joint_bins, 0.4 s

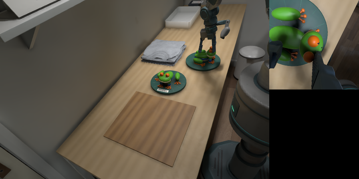R joints 53 39 113 -12 36 -128, 288 -392 110, -18 2 -98, -98 7 18, 68. Torso joints 268. Base. Camera 302 673 748, 38 -65 -66, -92 -35 -18

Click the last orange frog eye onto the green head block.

129 121 130 128 132 127 192 128 128 128 128
